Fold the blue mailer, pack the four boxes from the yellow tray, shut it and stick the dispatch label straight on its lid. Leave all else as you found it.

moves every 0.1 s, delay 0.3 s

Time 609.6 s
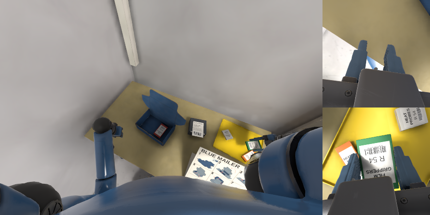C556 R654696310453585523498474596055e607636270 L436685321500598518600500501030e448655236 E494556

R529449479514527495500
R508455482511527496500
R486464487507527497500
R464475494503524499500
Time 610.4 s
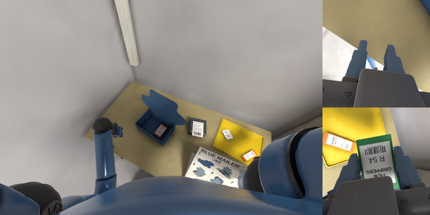C556 R658663297498577563556448565055e586649254 L436685321499598518600500501030e448655237 E494556

R436509519491509507500
R437509522491508507500
R437509524490507507500
R437509524490507508500
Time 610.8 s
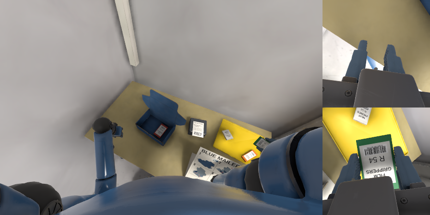C556 R630665304503584554570459559055e561655252 L437685321499598518600500501030e448655236 E494556

R436510524490508508500
R436510523490508507500
R436510522490508507500
R436510518491509506500
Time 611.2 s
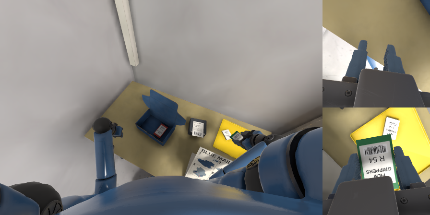C556 R603669314500591541581476554055e549655246 L437685321499598518600500501030e448655236 E494556

R435510514492510505500
R434509510493510504500
R433510506495511502500
R433511505497513501500
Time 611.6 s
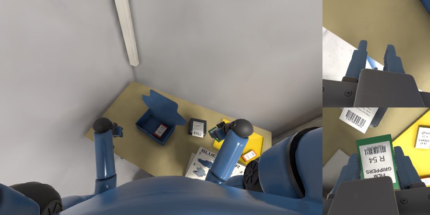C556 R575673322498596528589489544055e551654240 L437685321499598518600500501030e448655236 E494556

R434513505498514501500
R435516507500515501500
R437520511502516500500
R441525518504517500500
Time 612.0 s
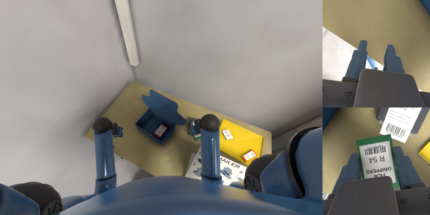C556 R547677325501597523596493526055e557654240 L437685321500598518600500501030e448655236 E494556

R444529525506518501500
R449531530507519501500
R452533534508519501500
R453533536510520500500
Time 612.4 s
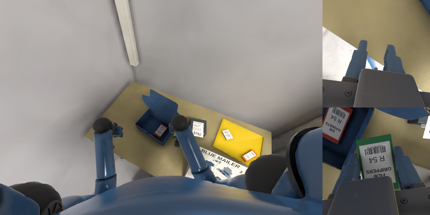C556 R521688332508596528600492499055e555655250 L437685321499598518600500501030e448655236 E494556

R453531536511521499500
R457529532511519499500
R462527526510516499500
R467526522508515499500
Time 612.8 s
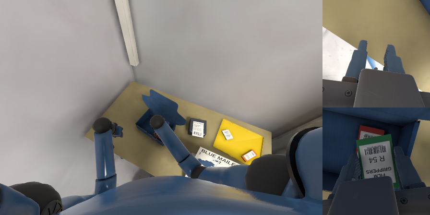C556 R501702348518591537594494467055e542653265 L437685321499598518600500501030e448655236 E494556

R473527518507512500500
R480529514506509500500
R488525508504505500500
R495516502501502500500
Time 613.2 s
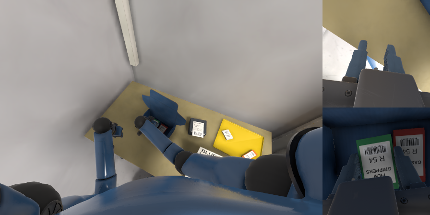C556 R487714358529586542584499446055e526645279 L437685321500598518600500501030e448655236 E494556

R499509499500500500500
R500504499500499500512
R500502499
hold
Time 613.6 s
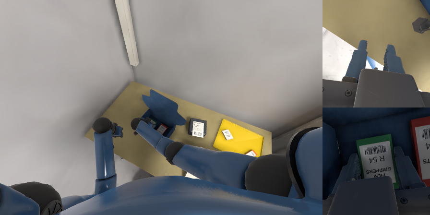C556 R484722360531584544581500441055e519640284 L437685321500598518600500501030e448655236 E494556

hold
hold
hold
hold
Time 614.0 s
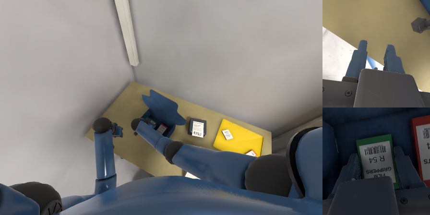C556 R483722360531584544581500442066e518640285 L437685321500598518600500501030e448655236 E494556

hold
R508488496499501502500
R516476492498502503500
R525470487497502505500
R531467484497502506500
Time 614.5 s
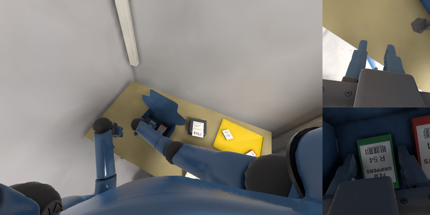C556 R485720359530585543581501441067e521642283 L437685321500598518600500501030e448655236 E494556

R537467481496503506492
R543468477494503507500
R548469473493503509500
R550471470492503509500
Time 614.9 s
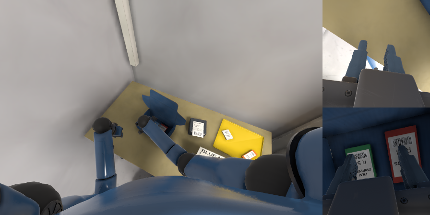C556 R497707353524589538579505439067e536650271 L436685321500598518600500501030e448655236 E494556

R552474468493504508500
R553476467493504508500
R553477467494504508500
R555480468495504507500
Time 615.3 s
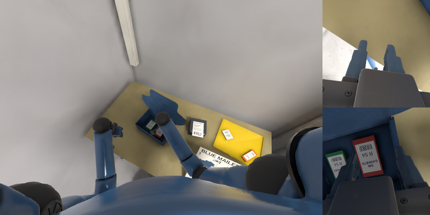C556 R516695342514595528576508435059e548654261 L437685321500598518600500501030e448655236 E494556

R557483470495504506500
R559485474496504505500
R561488478498504504500
R563492483499504502500
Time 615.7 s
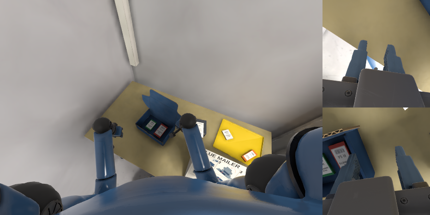C556 R542685327502598519570512430059e557654242 L437685321500598518600500501030e448655236 E494556

R565494487500504501500
R567495489502505500500
R567494490503506499500
R567492489505506498500
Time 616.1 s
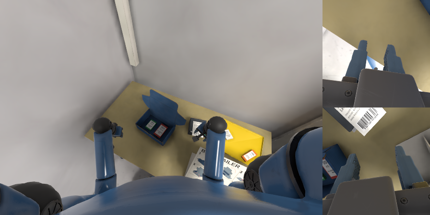C556 R569681319498598518565515426059e551654238 L437685321500598518600500501030e448655237 E494556

R567489488507506497500
R565485485508507497500
R563482482510508497500
R563480479511509497500
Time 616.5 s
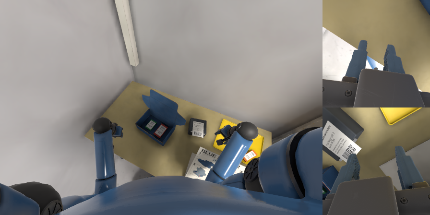C556 R598677314500597526559521422059e550654245 L437685321500598518600500501030e448655236 E494556

R562478478512509497500
R561478477512508497500
R562479477511508499500
R563481479510507500500
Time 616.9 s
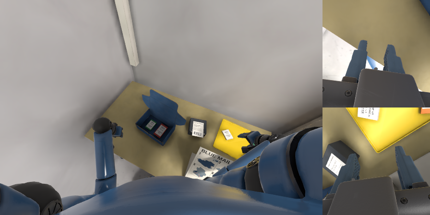C556 R625669306507591541550532420059e558655252 L437685321500598518600500501030e448655236 E494556

R563485481508506502500
R563493484504504505500
R560503489500502507500
R550517496493500510500
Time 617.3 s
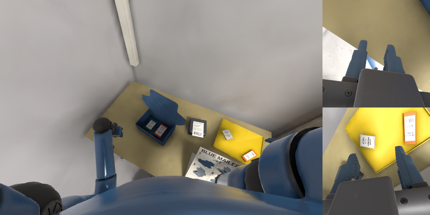C556 R652661297511584554542545421059e577652254 L437685321500598518600500501030e448655236 E494556

R540530502488498513500
R519544508482496515500
R496556511477494516500
R477560512475493515500
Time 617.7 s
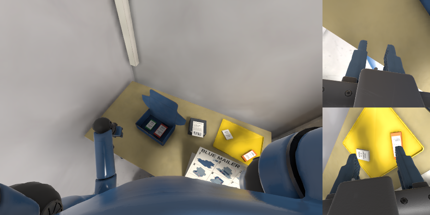C556 R672665294500587549535546418059e595645256 L436685321500598518600500501030e448655237 E494556

R466557511476493512500
R461554508478493510500
R459552505479493509500
R464544502482494508500
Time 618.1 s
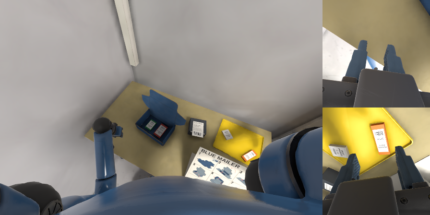C556 R667692299474596513535522409059e606637267 L436685321500598518600500501030e448655236 E494556

R471533500486495506500
R483518499492497503500
R493506499
hold
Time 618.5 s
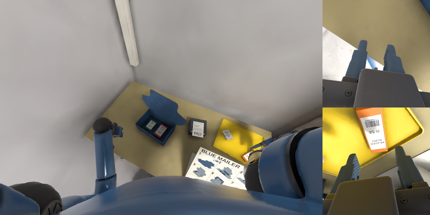C556 R652711300462591484542502409059e605635275 L437685321500598518600500501030e448655236 E494556

hold
R502506500501501499497
R505513500501501498500
R506515500501500497500
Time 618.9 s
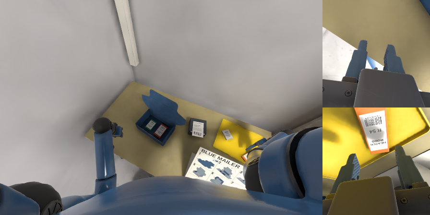C556 R650713300462591482543500410059e604636276 L437685321500598518600500501030e448655236 E494556

R506514499502500497497
R503511499
R501508500500501499497
R500507500
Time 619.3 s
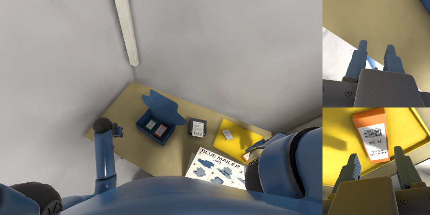C556 R652719300465592484543500410053e607634276 L436685321500598518600500501030e448655236 E494556

R500507500
R500504500
hold
hold
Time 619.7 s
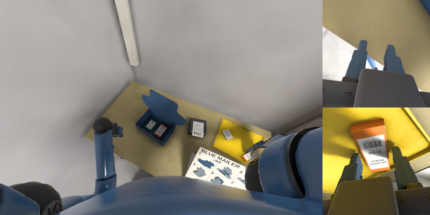C556 R652723300465592484542500409050e609632278 L437685321500598518600500501030e448655236 E494556

R499500500500500500497
hold
hold
R500499499500500500497
hold
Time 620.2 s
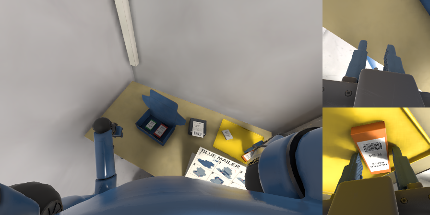C556 R652723300465592484542500409049e609632278 L437685321500598518600500501030e448655236 E494556

R500500500500500500497
hold
R500500500500500500497
hold
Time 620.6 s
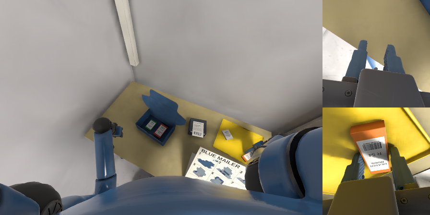C556 R652723300465592484542500409041e609632277 L437685321500598518600500501030e448655236 E494556

R500500500500500500497
hold
hold
R500499500
R500496500
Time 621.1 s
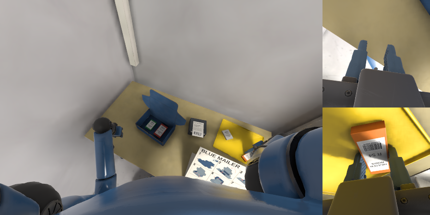C556 R652723300465592484542500409038e609632278 L437685321500598518600500501030e448655236 E494556

R501491500
R501484500
R500479499
R499485499
hold
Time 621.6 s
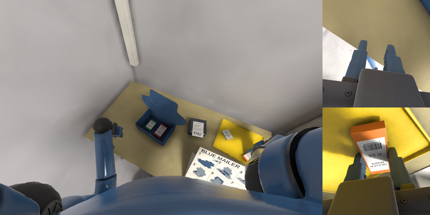C556 R652719300465592484542500409038e606634276 L436685321500598518600500501030e448655236 E494556

hold
hold
hold
hold
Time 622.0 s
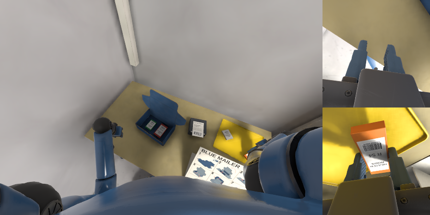C556 R652716300465592484542500409038e605636275 L437685321500598518600500501030e448655236 E494556

R510486498504495499500
R521471497509490497500
R531460493514487494500
R536453490518485492500
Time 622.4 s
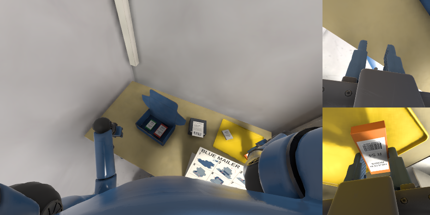C556 R654714299466593485545502410038e605636275 L436685321500598518600500501030e448655236 E494556

R537449487521482490500
R534448486522481488500
R527451486522480486500
R519455488522480485500
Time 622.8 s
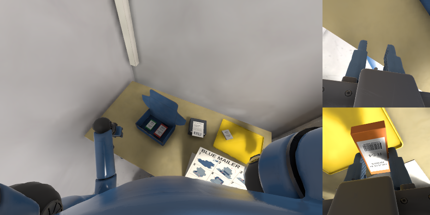C556 R669694296479598504565517426038e605638268 L437685321500598518600500501030e448655236 E494556

R507461491522480484500
R494467495520479483500
R480474501518478482500
R467481506516476482500
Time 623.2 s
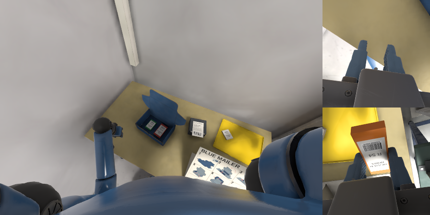C556 R677676291494595529585520451038e605639261 L436685321500598518600500501030e448655236 E494556

R453491513511475483500
R443500519505475484500
R439508523500476487500
R439512524496477490500
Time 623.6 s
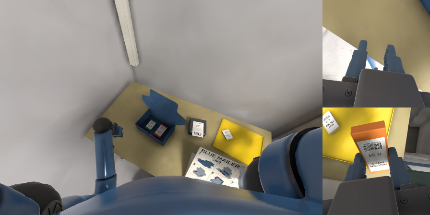C556 R663665293504584554600500492038e588648254 L436685321499598518600500501030e448655237 E494556

R440515524494477492500
R440516524493477493500
R440516522492477493500
R439516521491477494500
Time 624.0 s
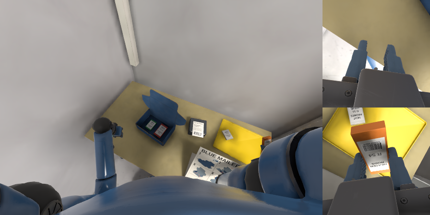C556 R637670303500586551594483528038e568654254 L437685321499598518600500501030e448655236 E494556

R439514519490476494500
R438513517490475494500
R437511515490475494500
R437509513491475494500
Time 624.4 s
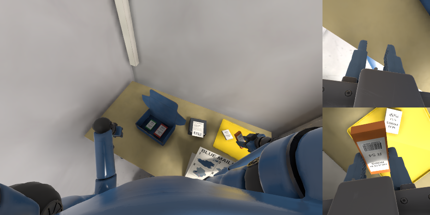C556 R610677312494593537576480562038e553655249 L437685321499598518600500501030e448655236 E494556

R438508511493475494500
R437507510494475493500
R436506510495475492500
R437506510496476492500
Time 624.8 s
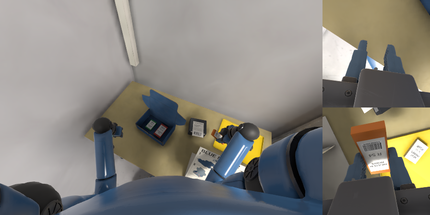C556 R583681318492597521545484588038e550654241 L437685321499598518600500501030e448655236 E494556

R438507511498477491500
R437508513500477490500
R438509514500477490500
R439510517500477490500
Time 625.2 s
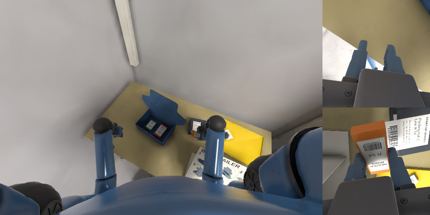C556 R555684322500599514508486599038e555654239 L437685321499598518600500501030e448655236 E494556

R440513521501476489500
R441516525502474489500
R445521529502473489500
R451527532502473488500
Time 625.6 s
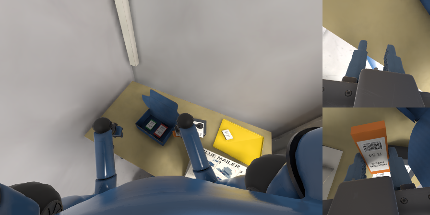C556 R529689329512598516470488595038e555655250 L436685321499598518600500501030e448655236 E494556

R459538531502473489500
R468546527502475490500
R482545518501480492500
R492538510501487495500
